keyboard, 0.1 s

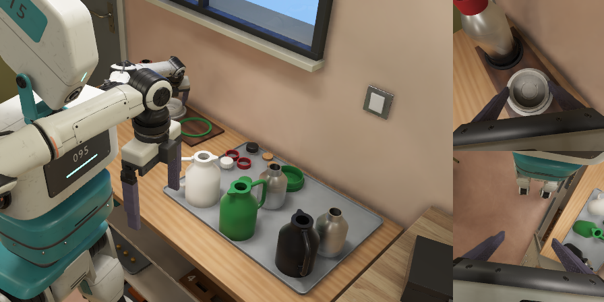R -110 672 758, 0 100 0, 47 0 88, 128. L -185 1056 1818, -14 88 46, 96 0 29, 105. Base. Camera 1107, 3 58 82, 100 -5 0

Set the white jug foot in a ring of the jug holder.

L> f1 z15
